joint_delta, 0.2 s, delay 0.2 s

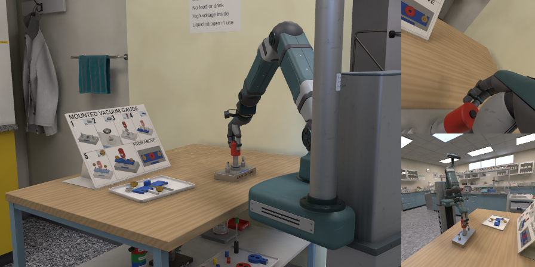R joints 24 38 89 14 -1, 670 -257 122, 1 -2 -100, 92 -39 2, 52, tips 15 13 124, 21 81 125, 4 81 125. Torso joints 609. Base. Camera -584 890 455, 78 -61 -16, -62 -79 -1

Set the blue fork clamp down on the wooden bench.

R500463482555500499t500500500i500500500m500501500
